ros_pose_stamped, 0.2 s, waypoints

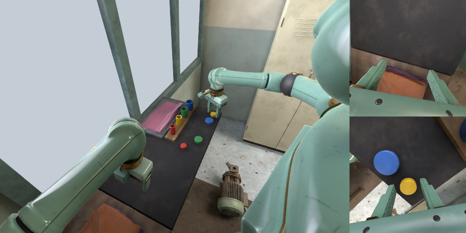R 542 -352 807, 0 0 -100, 99 -16 0, 48. L 458 182 907, 16 5 -99, -92 -35 -17, 80. Base. Camera 168 254 1377, 57 -50 -65, -69 -73 -4
right_pose: {position: {x: 0.5419, y: -0.3521, z: 0.8074}, orientation: {x: 0.763, y: 0.647, z: 0.001, w: 0.001}}
right_gripper: {position: 0.0482}
left_pose: {position: {x: 0.4578, y: 0.1816, z: 0.9075}, orientation: {x: -0.819, y: 0.568, z: -0.049, w: 0.068}}
left_gripper: {position: 0.0804}
base: {forward: 0.0000, left: 0.0000, turn_left: 0.000}

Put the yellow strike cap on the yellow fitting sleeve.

right_pose: {position: {x: 0.5417, y: -0.3530, z: 0.8025}, orientation: {x: 0.763, y: 0.647, z: 0.001, w: 0.003}}
left_pose: {position: {x: 0.4578, y: 0.1817, z: 0.9075}, orientation: {x: -0.818, y: 0.568, z: -0.050, w: 0.067}}
base: {forward: 0.0001, left: 0.0001, turn_left: -0.001}
